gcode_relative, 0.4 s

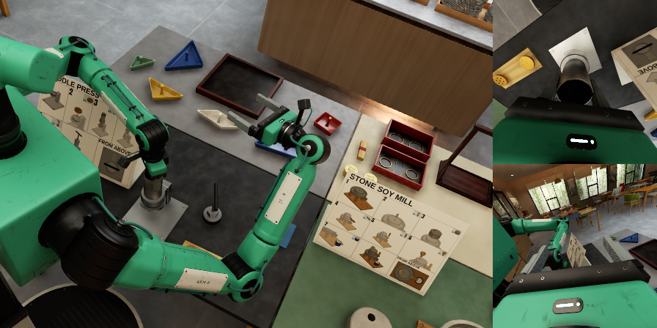R 582 -162 575, -4 100 -7, 100 4 -9, 110. L 422 13 224, 2 0 -100, 35 94 0, 58. Base. Camera -114 -615 1337, 56 33 -76, 66 -73 17

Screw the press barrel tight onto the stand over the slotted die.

T1 G91 G1 X0.5 Y-0.2 Z-0.2
T2 G91 G1 X0.2 Y0.1 Z-0.9 A-0.2 B1.3 C-48.1 S47.8
